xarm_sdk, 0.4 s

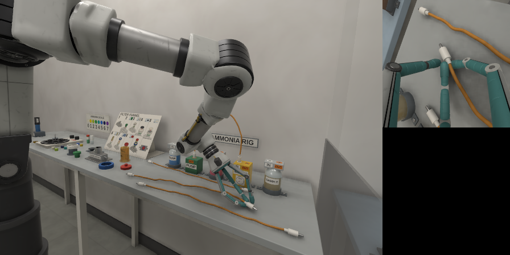R 550 -440 14, 8 -69 -72, -7 71 -70, 13, tips 0 -18 199, 9 4 197, 7 -8 187. Base. Camera -36 -650 358, 77 62 -14, 63 -77 3
arm.set_servo_cartesian([549.7, -440.1, 14.2, -135.9, 0.3, -174.0])
arm.set_gripper_position(62)
arm.move_thumb(0.0, -17.7, 199.5)
arm.move_index(9.1, 4.0, 196.6)
arm.move_middle(7.5, -7.7, 187.1)
base.move(0.0, 0.0, 0.0)

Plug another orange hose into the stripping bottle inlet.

arm.set_servo_cartesian([549.6, -440.1, 14.4, -135.9, 0.4, -174.0])
arm.set_gripper_position(215)
arm.move_thumb(0.0, -25.8, 199.5)
arm.move_index(25.8, 15.4, 199.8)
arm.move_middle(-32.2, 20.0, 201.6)
base.move(0.1, 0.0, 0.0)
